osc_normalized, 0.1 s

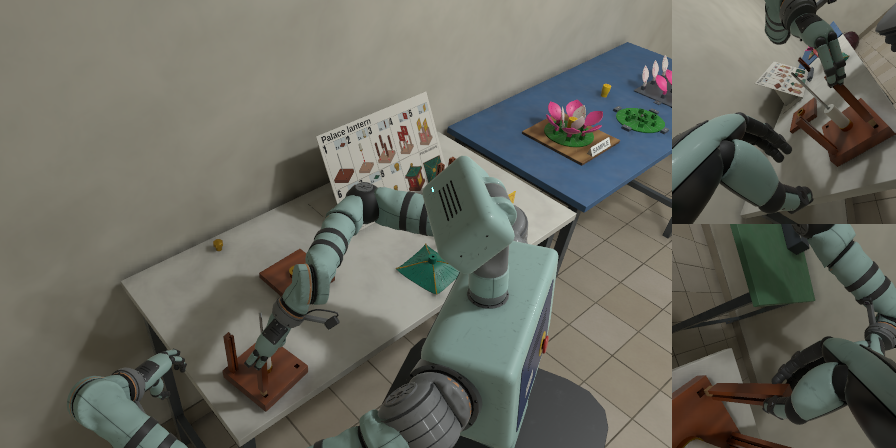R 429 150 164, 37 -8 -93, 14 99 -3, 12, tips 13 28 105, 18 53 105, 3 51 103. L 544 283 179, 2 -34 -94, -6 94 -34, 40, tips 13 -13 104, 18 -65 105, 4 -66 105. Base. Camera -27 749 1167, 34 -68 -66, -89 -46 2

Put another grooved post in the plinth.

[-0.002, -0.002, 0.000, 0.000, 0.000, 0.000, 1.00, 0.000, 0.000, 0.000, 0.000, 0.000, 0.000, 0.000, 0.000, 0.000, 0.000, 0.000, 0.000, 0.000, 0.000, 0.000, 0.02, 0.000, 0.000, 0.000, 0.000, 0.000, 0.000, 0.000, 0.000, 0.000, 0.000, 0.000, 0.000]
